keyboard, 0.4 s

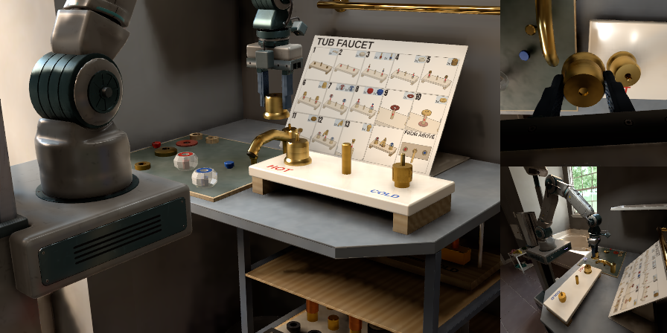R 41 321 1484, 0 100 1, 80 0 -60, 46. Base. Camera 496, -1 30 95, 100 4 0

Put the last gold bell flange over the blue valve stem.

> d64 r17 s65 e2 x10
